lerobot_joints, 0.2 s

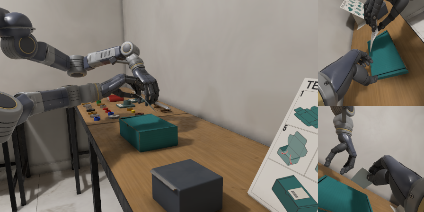R joints 6 56 -92 87 137 49 -82, 539 188 948, 70 47 -54, 45 30 84, 0, tips 15 41 124, 20 53 125, 4 51 124, -13 71 122, -27 74 109. L joints 65 72 -75 80 90 -71 -36, 537 319 895, -1 1 -100, -71 70 2, 45, tips 15 -17 125, 21 -77 125, 4 -77 126, -13 -77 122, -28 -79 110. Torso joints 516. Base. Camera 767 -769 1095, -15 97 -20, 99 15 -3
{"right_j1.pos": 5.9, "right_j2.pos": 56.0, "right_j3.pos": -91.6, "right_j4.pos": 86.9, "right_j5.pos": 137.1, "right_j6.pos": 49.5, "right_j7.pos": -81.9, "right_grip.pos": 0, "right_thumb_x.pos": 15.3, "right_thumb_y.pos": 40.9, "right_thumb_z.pos": 124.2, "right_index_x.pos": 20.0, "right_index_y.pos": 53.1, "right_index_z.pos": 124.5, "right_middle_x.pos": 4.2, "right_middle_y.pos": 51.4, "right_middle_z.pos": 123.5, "right_ring_x.pos": -12.7, "right_ring_y.pos": 71.3, "right_ring_z.pos": 121.9, "right_little_x.pos": -27.4, "right_little_y.pos": 73.8, "right_little_z.pos": 109.2, "left_j1.pos": 65.3, "left_j2.pos": 72.3, "left_j3.pos": -74.5, "left_j4.pos": 80.0, "left_j5.pos": 89.9, "left_j6.pos": -71.4, "left_j7.pos": -35.7, "left_grip.pos": 47, "left_thumb_x.pos": 15.0, "left_thumb_y.pos": -17.1, "left_thumb_z.pos": 124.6, "left_index_x.pos": 21.3, "left_index_y.pos": -76.8, "left_index_z.pos": 125.4, "left_middle_x.pos": 3.8, "left_middle_y.pos": -76.8, "left_middle_z.pos": 125.5, "left_ring_x.pos": -12.7, "left_ring_y.pos": -77.4, "left_ring_z.pos": 121.6, "left_little_x.pos": -27.5, "left_little_y.pos": -78.6, "left_little_z.pos": 109.6, "t1.pos": 515.6, "forward.pos": 0.0, "left.pos": 0.0, "turn_left.pos": 0.0}

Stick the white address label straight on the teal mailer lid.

{"right_j1.pos": -0.5, "right_j2.pos": 56.5, "right_j3.pos": -89.0, "right_j4.pos": 79.3, "right_j5.pos": 135.2, "right_j6.pos": 48.8, "right_j7.pos": -78.6, "right_grip.pos": 0, "right_thumb_x.pos": 15.7, "right_thumb_y.pos": 46.5, "right_thumb_z.pos": 122.3, "right_index_x.pos": 19.9, "right_index_y.pos": 48.2, "right_index_z.pos": 122.5, "right_middle_x.pos": 3.8, "right_middle_y.pos": 49.0, "right_middle_z.pos": 122.5, "right_ring_x.pos": -12.7, "right_ring_y.pos": 71.3, "right_ring_z.pos": 121.9, "right_little_x.pos": -27.2, "right_little_y.pos": 74.3, "right_little_z.pos": 109.1, "left_j1.pos": 65.2, "left_j2.pos": 72.2, "left_j3.pos": -74.6, "left_j4.pos": 80.0, "left_j5.pos": 89.9, "left_j6.pos": -71.4, "left_j7.pos": -35.6, "left_grip.pos": 47, "left_thumb_x.pos": 15.1, "left_thumb_y.pos": -16.8, "left_thumb_z.pos": 124.7, "left_index_x.pos": 21.2, "left_index_y.pos": -77.0, "left_index_z.pos": 126.0, "left_middle_x.pos": 3.9, "left_middle_y.pos": -76.8, "left_middle_z.pos": 125.5, "left_ring_x.pos": -12.7, "left_ring_y.pos": -77.4, "left_ring_z.pos": 121.6, "left_little_x.pos": -27.5, "left_little_y.pos": -78.8, "left_little_z.pos": 109.6, "t1.pos": 515.8, "forward.pos": 0.1, "left.pos": -0.1, "turn_left.pos": 0.0}
